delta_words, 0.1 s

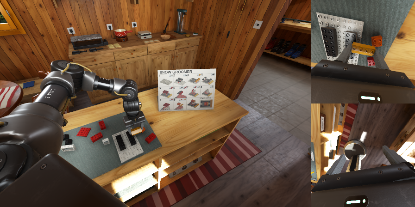R 462 309 135, 0 100 0, 88 0 -47, 110. L -117 625 461, 0 100 1, 90 0 43, 62. Base. Head 28 42. Camera 690, 0 67 74, 100 0 0

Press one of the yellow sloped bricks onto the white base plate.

R right 0 L right 9 near 72 tipnear 1 ccw 2 close 10 B500500500 E499500
